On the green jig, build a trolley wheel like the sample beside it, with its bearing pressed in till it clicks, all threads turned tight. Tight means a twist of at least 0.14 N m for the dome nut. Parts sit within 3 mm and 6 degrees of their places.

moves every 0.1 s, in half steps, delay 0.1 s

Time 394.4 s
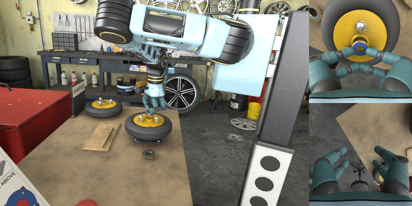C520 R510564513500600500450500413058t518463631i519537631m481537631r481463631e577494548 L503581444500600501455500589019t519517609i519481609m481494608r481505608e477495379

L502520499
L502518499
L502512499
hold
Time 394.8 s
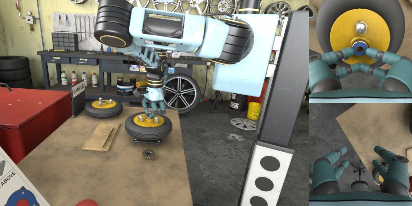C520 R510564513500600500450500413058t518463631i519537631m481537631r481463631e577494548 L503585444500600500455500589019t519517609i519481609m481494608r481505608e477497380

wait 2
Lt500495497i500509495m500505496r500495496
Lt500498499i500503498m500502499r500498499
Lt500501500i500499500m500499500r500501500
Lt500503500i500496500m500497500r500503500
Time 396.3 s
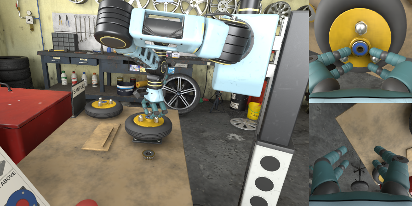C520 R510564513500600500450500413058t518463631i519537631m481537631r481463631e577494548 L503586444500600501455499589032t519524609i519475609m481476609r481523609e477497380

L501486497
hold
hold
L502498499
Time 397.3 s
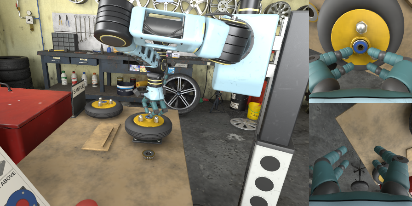C520 R510564513500600500450500413058t518463631i519537631m481537631r481463631e577494548 L503584444500600501455499589023t519519609i519480609m481480609r481520609e477496379

Lt500495500i500505500m500505501r500495500
Lt500495500i500505500r500495500
Lt500495500i500505500m500505500r500495500
Lt500495500i500505500m500505500r500495500
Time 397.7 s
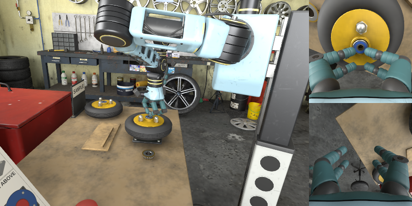C520 R510564513500600500450500413058t518463631i519537631m481537631r481463631e577494548 L503584444500600501455499589013t519514609i519485609m481485609r481515609e477496379

Lt500499500i500501500m500501500r500499500
Lt500498499i500504498m500504498r500496498
Lt500499500i500501500m500501500r500499500
Lt500497499i500504498m500504498r500496498
L501504497t500496497i500507496m500507496r500494496
L502512499t500500501i500501501m500501501r500500501
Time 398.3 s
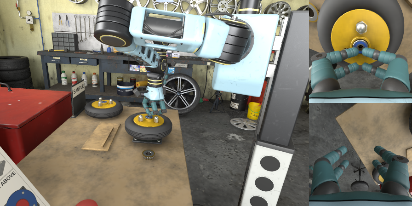C520 R510564513500600500450500413058t518463631i519537631m481537631r481463631e577494548 L503584444500600501455499589003t519509608i519490608m481490608r481510608e477496379

L502518499
L502520499t500502502
L501518497r500501501
L501522497t500502501
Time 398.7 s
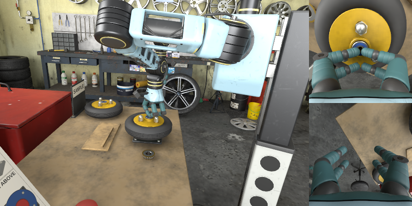C520 R510564513500600500450500413058t518463631i519537631m481537631r481463631e577494548 L503586444500600501455499589001t519509608i519491608m481491609r481510609e477497380

L501526497t500502502i500498502
L501528497t500502503i500498503
L503530497i500498505
L503528497t500502503i500499503m500503498r500498498
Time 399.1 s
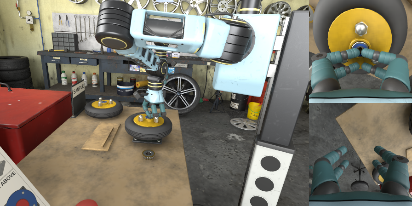C520 R510564513500600500450500413058t518463631i519537631m481537631r481463631e577494548 L503587444498600501455499589002t518509605i519491605m481490609r481510609e477498381

Lt500500502i500503501m500506496r500494496
Lt500498501i500506499m500509494r500491494
hold
Lt500498501m500505496
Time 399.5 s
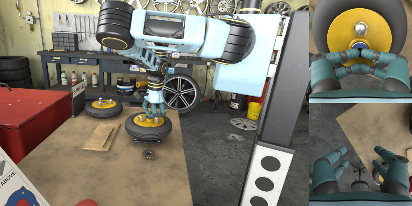C520 R510564513500600500450500413058t518463631i519537631m481537631r481463631e576494548 L503587444498600501455498589001t518508605i519491604m481494607r481506607e477498381

L505522491i500503500m500504497r500496497
L507506490t500506505i500497503m500498500r500502500
L507488490t500516509i500486508m500485506r500514506
L505468491t500522510i500477509m500477507r500523507
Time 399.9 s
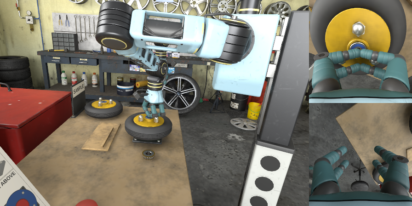C520 R510564513500600500450500413058t518463631i519537631m481537631r481463631e577494548 L503587445499600500455499589000t518507604i519493605m481493607r481507607e477498381

L501448493501496497500t500523509i500475509m500478506r500521506e503470479
L492436477499486498500t500517505i500482505m500486503r500514503e507462462
L481432454500472500500t500506501i500492502
L467438418500460500500t500501500i500498501
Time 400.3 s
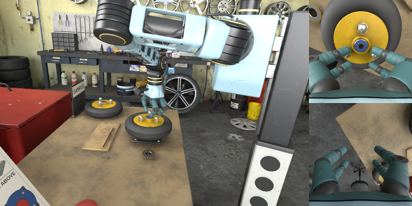C520 R510564513500600500450500413058t518463631i519537631m481537631r481463631e577494548 L502580443500600501453499588043t518530614i519471614m481472614r481527613e477494377

L454448389500450500500t500499500
L444460367499446498500
L440468358497442499500
L440474358497442499500i500501499
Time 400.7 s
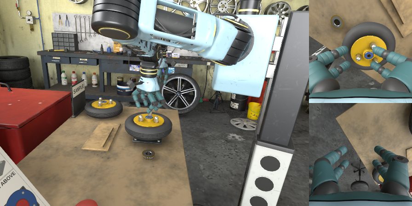C520 R510564513500600500450500413058t518463631i519537631m481537631r481463631e577494548 L494570424500600501428499570045t518530615i519469615m481470614r481530614e486493347

L442476362498442501500
L446480371498448501500
L452482385498454501500
L463486409496464500500
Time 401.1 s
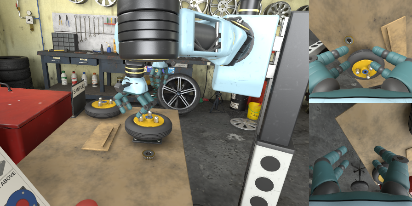C520 R510564513500600500450500413058t518463631i519537631m481537631r481463631e577494548 L485566404500600502411499546044t518530615i519470614m481470614r481530614e500501328

L473490435496474500500
L485494463496484500500
L494498481
hold
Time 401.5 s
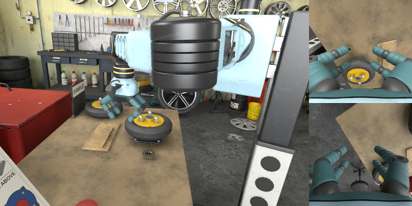C520 R510564513500600500450500413058t518463631i519537631m481537631r481463631e577494548 L479564391500600501404500530044t518530615i519470614m481470614r481530614e511507321

hold
hold
hold
hold
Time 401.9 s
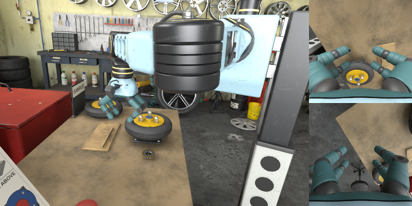C520 R510564513500600500450500413058t518463631i519537631m481537631r481463631e577494548 L479564390500600500404500529044t518530615i519470614m481470614r481530614e511507321

hold
hold
hold
hold
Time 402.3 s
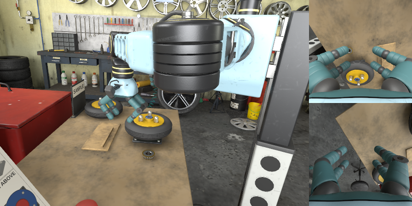C520 R510564513500600500450500413058t518463631i519537631m481537631r481463631e577494548 L479564390500600500404500529044t518530615i519470614m481470614r481530614e511507321

hold
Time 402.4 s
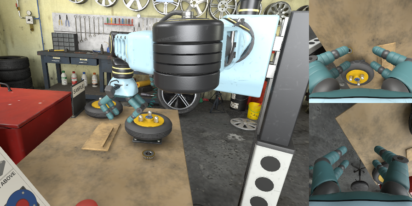C520 R510564513500600500450500413058t518463631i519537631m481537631r481463631e577494548 L479564390500600500404500529044t518530615i519470614m481470614r481530614e511507321

hold
hold
hold
hold
hold
hold
hold
hold
L503498501
done
